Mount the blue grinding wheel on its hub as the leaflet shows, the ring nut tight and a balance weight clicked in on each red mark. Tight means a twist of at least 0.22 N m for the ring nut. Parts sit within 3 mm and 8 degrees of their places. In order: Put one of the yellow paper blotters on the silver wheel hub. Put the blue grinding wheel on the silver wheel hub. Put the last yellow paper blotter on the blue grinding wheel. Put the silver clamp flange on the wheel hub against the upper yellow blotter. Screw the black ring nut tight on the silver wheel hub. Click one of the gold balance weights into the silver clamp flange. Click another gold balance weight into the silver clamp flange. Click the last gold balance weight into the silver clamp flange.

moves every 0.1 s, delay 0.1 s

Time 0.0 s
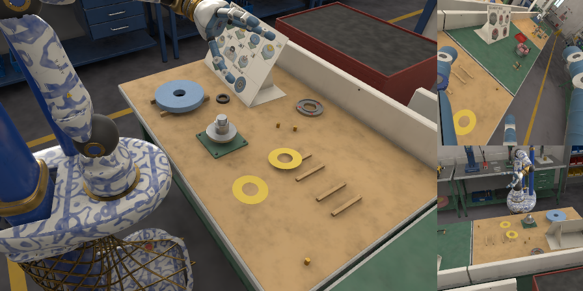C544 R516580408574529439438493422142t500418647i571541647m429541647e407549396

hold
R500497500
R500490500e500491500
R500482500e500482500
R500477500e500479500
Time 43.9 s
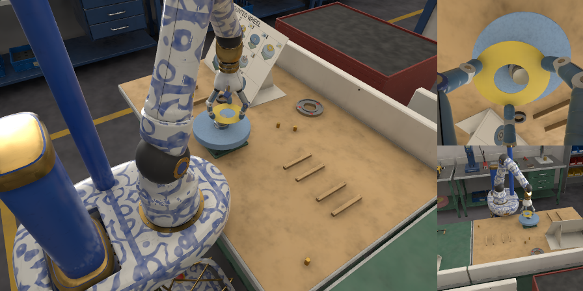C544 R505657450501600498418502557089t500451646i548526647m452526647e488541391

R493510502
Ri495495500
hold
hold
hold
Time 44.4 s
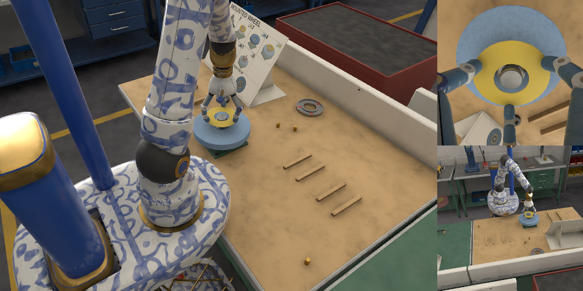C544 R502660451500600499418501557089t500450646i548525647m453526647e489542394

R500506503
R500513505t499514498i496495500m516485497
R500515504
R500514501
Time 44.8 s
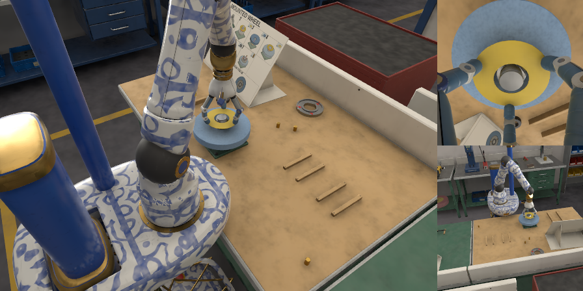C544 R502664453500600498418501557089t500450646i548525647m453526646e490544397

R500513499
R500512499
R500507500
hold
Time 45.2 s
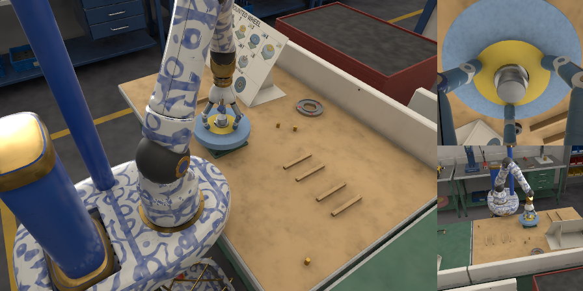C544 R502670453500600499418501557089t500450646i549525647m453526646e492546400

hold
R500499500t499511499i497496500m512489499
R500498500t500504500i499499500m504496500
R500497500t500499500i501500500m499500500
R500494500t500498500i501501500m498501500
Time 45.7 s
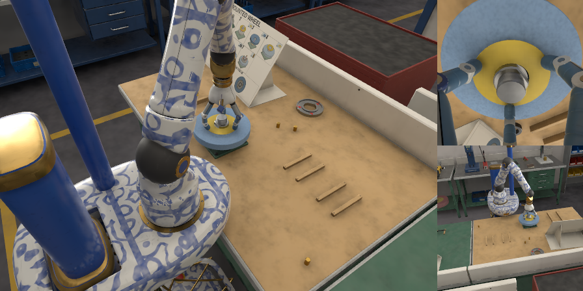C544 R502669453500600499418501557089t500450646i549525647m453526646e492546401

R501485501t500497500i502502500
R506477503t500494500i503503500m496502500
R519477510501501499500t500489500i507506500m492505500
R534482518502503498500t500485500i511509500m489508500
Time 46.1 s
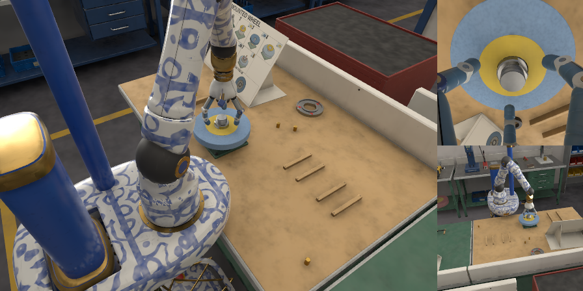C544 R504663453500600499418501557094t500447647i550526647m451527646e491544397

R545489524504506497500t500482500i514510500m486509500
R550494527506508496500i513509500m487508500
R552497527508511495500i507505500m492505500e512510512
R552498527510514493500t500495500i501501500
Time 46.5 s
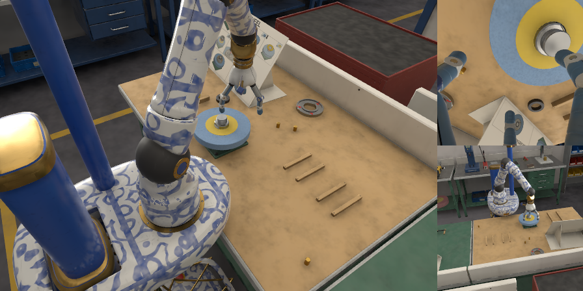C544 R522657463504600504423501564131t500427647i565537647m436536647e496547399

R552499527512515492500t500497500
R552501526514515493500
R552504527515516493500
R552505528515516493500
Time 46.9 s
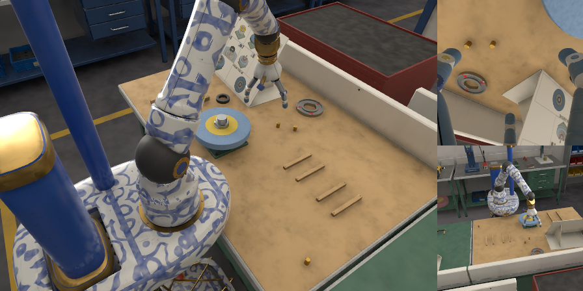C544 R546657475516597518438495579138t500423647i566538647m433539647e502552404

R551507527514514495500
R551509527513512496500
R551512527511510496500
R550515528509508497500
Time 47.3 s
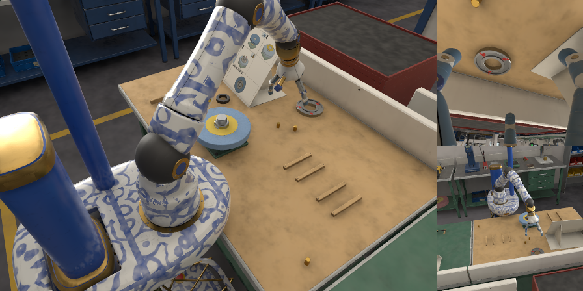C544 R569660487528591532456483588138t500423647i566538647m433539647e510562411

R546519527507505498500
R541522525506504498500
R528521519
R515517512
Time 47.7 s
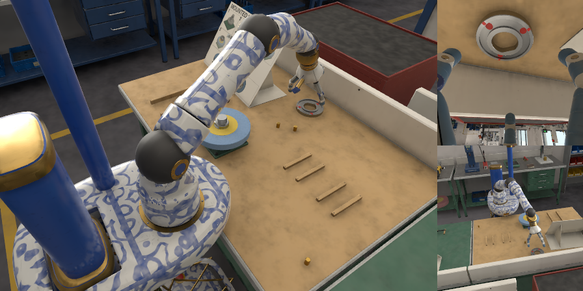C544 R590667499533587537464475590138t500423647i566538647m433539647e522582418

R506510506
hold
hold
hold
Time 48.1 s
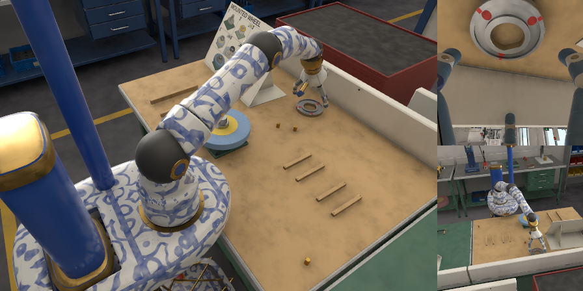C544 R594672502534586538464474590138t500423647i566538647m433539647e524590420

R503509503
R506519505
R507522505
R506520504
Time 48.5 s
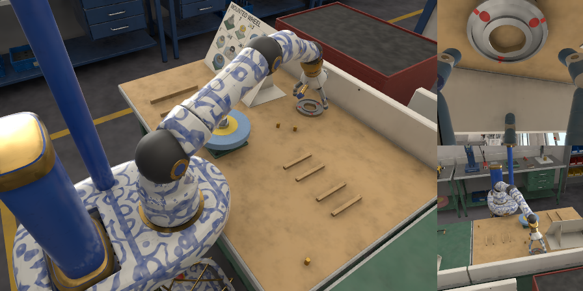C544 R596676504534586538464474590138t500423647i566538647m433539647e525595421

R504518502
R503514501
R502507500
R501504500
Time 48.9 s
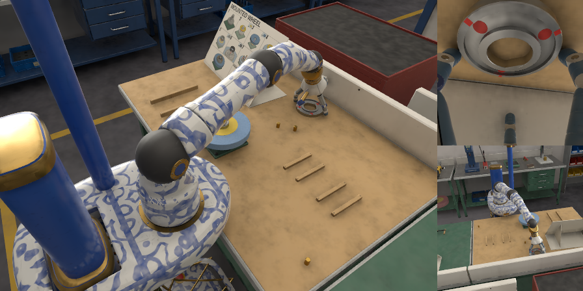C544 R598684505534586539464474590138t500423647i566539647m433539647e526603422

hold
hold
R500503500t500506500i496496500m504497500
R499502499t500511500i491494500m509495500
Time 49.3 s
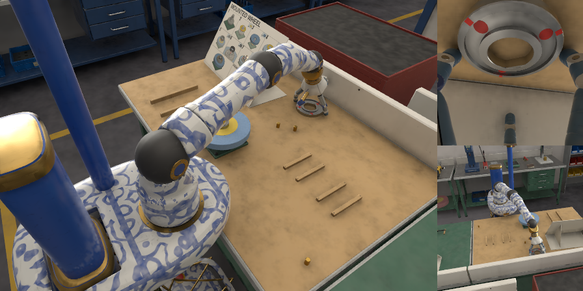C544 R598684505534586538464474590138t500423647i566539647m433539647e526604422

Rt500512500i490493500m510494500
Rt500509500i490493500m509495500
Rt500497501i499498501m499500500
Rt500500502i494495502m503498501
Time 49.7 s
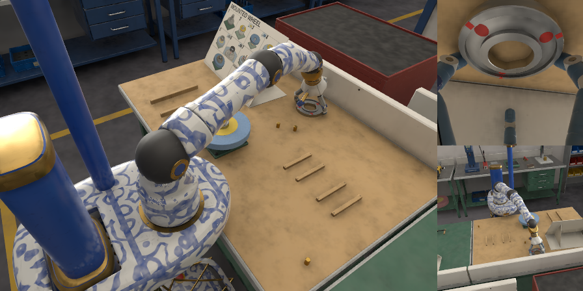C544 R598684504534586538464474590118t500432646i559535646m444532647e526603422

Rt500505502i488492502m509495501
Rt500510502i484490502m514492502
Rt500510501i486491501m511494501
Rt500515500i484487500m511494499
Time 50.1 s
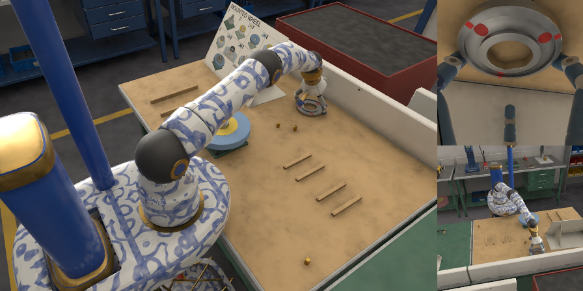C544 R598684504535586538464475590110t500431648i555535647m453527648e526602422

R499501500i485486500
R492500499i486485500
R484500497
R479499495t500511501i491484500m498501500
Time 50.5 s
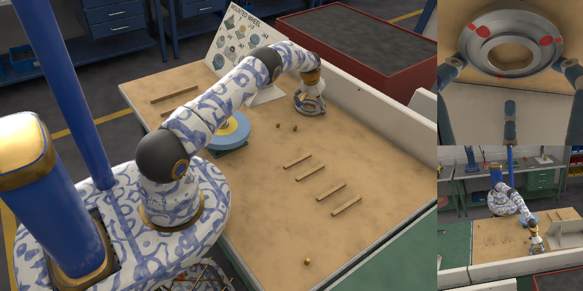C544 R595684504535585538463475590102t500433647i553536647m461523647e526601422

R476499495t500508501i495486500m494504500
R476500494t499505501i497488500m491505500
R476500494t499504501i497491501m491505500
R476500494t499504501i496492501m493504500
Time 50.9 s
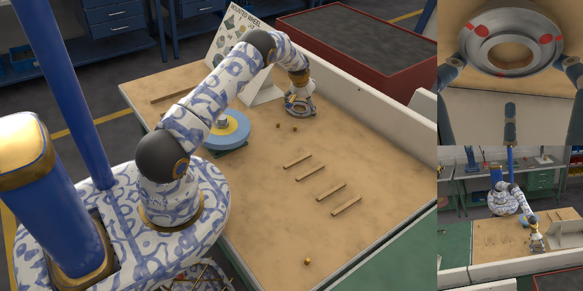C544 R585684502535585539463474589108t500431647i556535646m455526647e521590423

R475500494t499508501i493491501m499501500
R473500494t499513501i488487501m506497500
R471500494t499515501i485485501m510494500
R471500493
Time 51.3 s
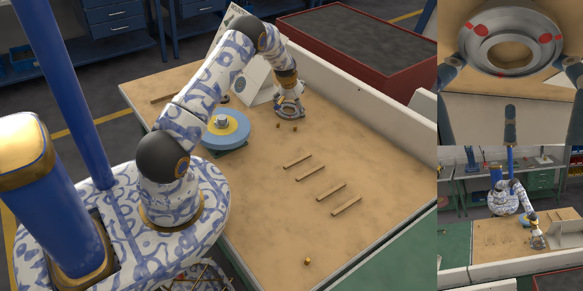C544 R574684499535585539464474589109t500432647i556535646m454527647e514582424

R471500494t499513501i485484500
R476501495t499512501i486483500
R482501496t499511501i489484500m499501500
R486502497t499508501i493486501m495503500
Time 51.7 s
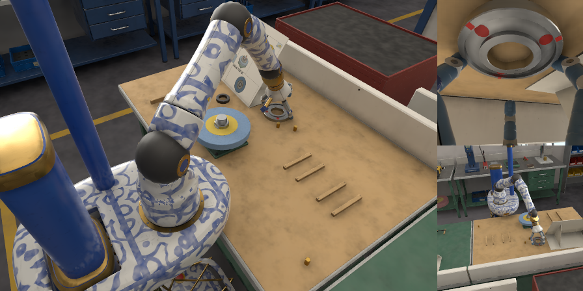C544 R562684497535585539463474589103t500432646i555535646m460523647e506575425

R489503497t499506501i496489501m492505500
R493503498t499505501i497491501m491505500
Rt499504501i497492501m493504500
Rt499508501i494489501m499500500
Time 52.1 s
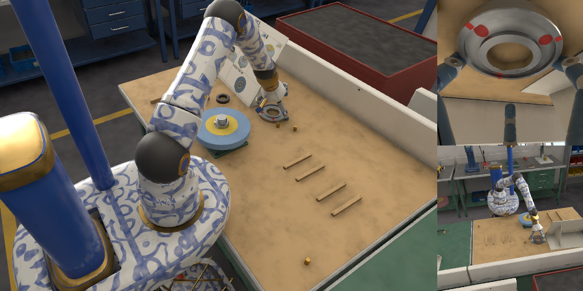C544 R559685496535585538463475590110t500431646i555535646m452528648e502574426

Rt499512502i490486501m507496500
Rt499510501i489490501
Rt500503501i497496501m501500500
R499502501t500499500i501500500m494503500
R499501501t500498500i502500500m493504500
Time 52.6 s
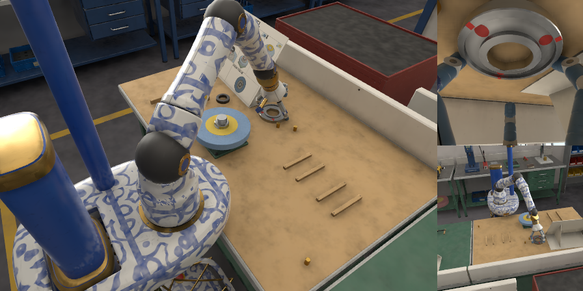C544 R559685496535586538463475590106t500432646i555536646m457525648e502574426

R500499500t500497500i503500500m494504500
R500493500t500497500i503501500m496503500
R500489500t500495500i506502500m492505500
R500491500t500494500i510504500m487507500
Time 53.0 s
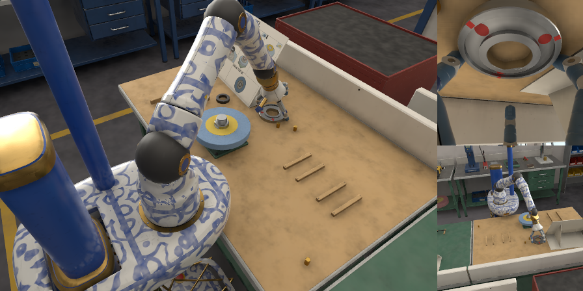C544 R558683496535586538464475590116t500428646i557536647m449530648e502573425

Rt500495500i509503500m486507499
Rt500498500i505501500
R501500500i501499500m495503499
Rt500501500
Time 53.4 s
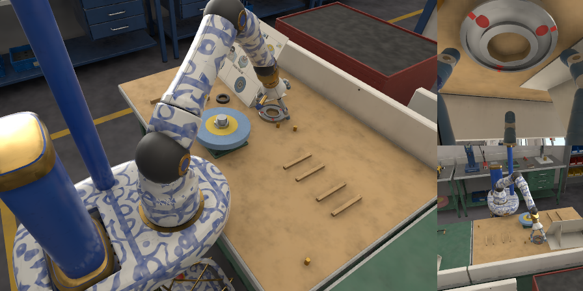C544 R558681496534586539464474590138t500422646i567540646m435537647e502571424

hold
hold
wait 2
R504490495500501500500t500502501i498499501m501499501
R507480490501503502500t500507502i492495502m507496502
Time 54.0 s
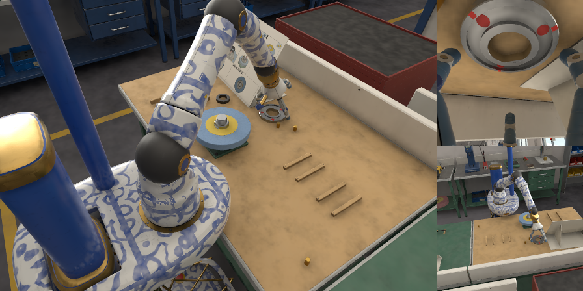C544 R559681496534586539464474590138t500423646i567539647m433539647e502571424

R508476485502507504500t500502501i498499501m501499501
R508477482503511506500t500505501i493496502m507496502
R504482483506518510500t500509501i488493502m512493502
R501488486508525514500t500512501i485491502m515491502
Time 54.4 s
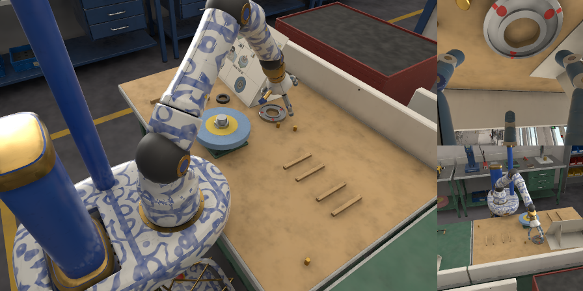C544 R562672490534586538475469592130t500427648i563537648m437536648e504564417

R496494490508530517500t500495498i506503497m494503497
R491498493508533518500t500490498i512507497
R487501496508534518500m488507497
R486504498508534518500
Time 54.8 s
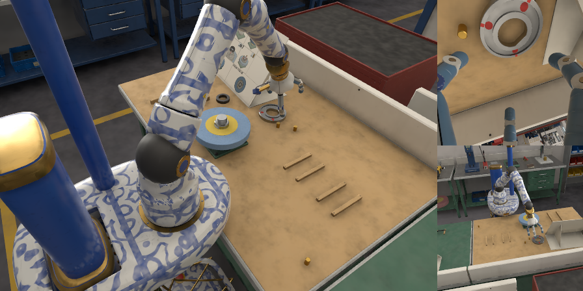C544 R560669485529589536525457587123t500428647i559534648m440534648e502560414

R485507500507534517500e486503511
R484508501506533516500
R486507502505527513500
R491505501503518508500
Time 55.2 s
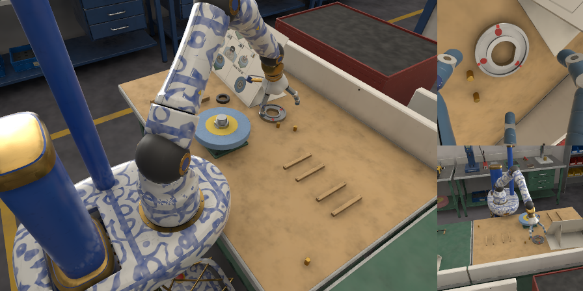C544 R553671485523592533575462554134t500425646i565538647m435537647e497561418

R496503501501509504500
hold
hold
R500499499
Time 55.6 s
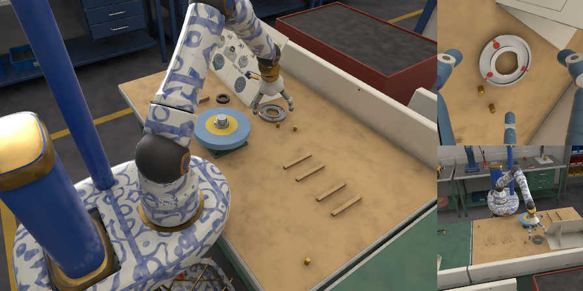C544 R550673485521593532586467539134t500425646i565538647m435537647e495562420

R500500500t500504500i498499500m502499500
R502504502496500503500t500507500i496498500m504498500
R504510505491500506500t500506500i496498500
R507518509484500510500i497498500m503498500
R509524510480500513500t500501500i497498500m503498500
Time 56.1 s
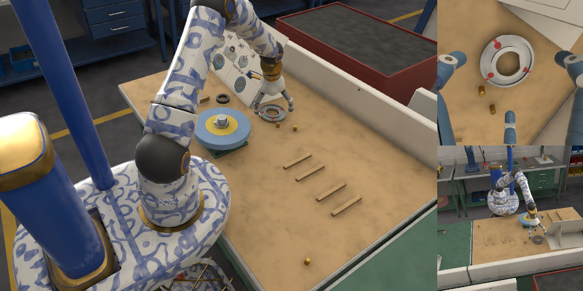C544 R551675486517595525587474541124t500431646i561536647m439535647e496566423

R508525508483500510500t500501500i497498500m503498500
R506522506489501506500t500502500i497498500m503498500
R503516503495501503500t500503500i496498500m503498500
R501512501t500503500i496498500m503498500
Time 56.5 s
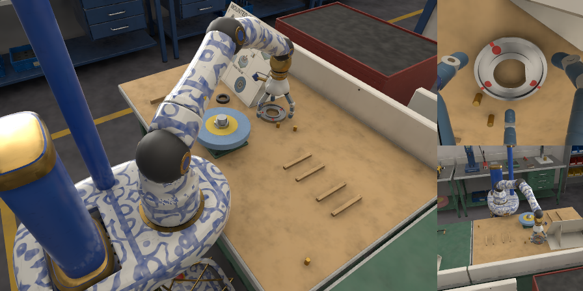C544 R554686489502600501590498544118t500432647i558534647m442533647e504589433

R500506500t500503500i496498500m504498500
Rt500503500i496497500
Rt500503500i496497500m504498500
Rt500503500i496497500m504498500
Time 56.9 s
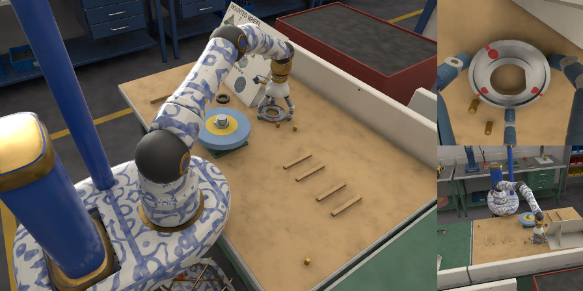C544 R554689489501600500590499544110t500436646i554532647m446531647e505592434

Rt500498500i500499500
Rm504498500
Rm504498500
Rm504498500
Ri499500500m504498500
Rm504498500
Rm504498500
Rt500511501i489494501m510494500
Rt500523499i474485498m524486496
